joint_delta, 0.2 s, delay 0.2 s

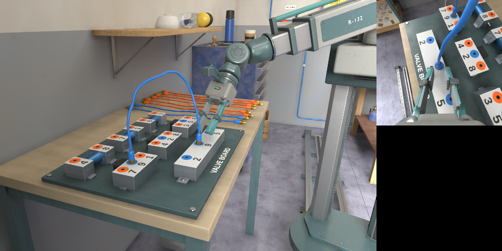R joints 43 72 40 34 38 -45 -61, 575 -350 87, 66 -2 -75, -3 -100 0, 24. Torso joints 698. Base. Camera 1192 42 355, -76 -55 -34, -59 81 0

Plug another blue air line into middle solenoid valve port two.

R517541486486310423712500 B500500500
